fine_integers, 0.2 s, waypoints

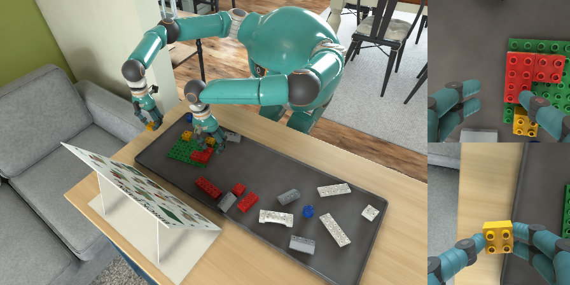R 655 -120 72, 0 0 -100, -41 91 0, 25, tips 0 -21 145, 12 20 146, -12 21 146. L 552 125 56, -5 12 -99, 43 -89 -13, 42, tips 0 31 147, 12 -28 147, -12 -28 147. Base. Camera 921 679 775, -39 -57 -72, -77 63 -8
65506,-11975,7246,-6653,30655,14,2498,0,-2144,14486,1151,2044,14611,-1152,2084,14576,55165,12521,5599,-29325,-6716,345,4181,0,3112,14655,1152,-2778,14702,-1152,-2779,14669,0,0,0

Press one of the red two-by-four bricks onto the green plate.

65478,-12053,7326,-6647,30649,13,1016,0,885,13068,1152,-620,13428,-1151,-469,13406,55109,12630,8271,-29375,-6698,353,4051,0,2991,14689,1152,-2767,14708,-1152,-2706,14660,9,19,-1
